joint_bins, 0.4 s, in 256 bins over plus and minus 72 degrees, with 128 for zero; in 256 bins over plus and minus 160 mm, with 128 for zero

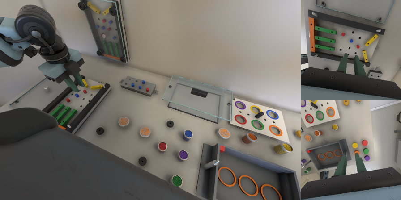R joints 131 79 -74 128 106 -107 51, 372 -366 182, 0 0 -100, 0 -100 0, 26. L joints 120 85 -81 125 -87 95 132, 390 404 91, 0 1 -100, 100 2 0, 20. Torso joints 317. Base. Camera 209 30 429, 55 24 -80, 40 -91 0

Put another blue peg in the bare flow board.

128 128 128 128 128 128 128 60 133 98 123 115 127 127 146 46 127 128 128 128
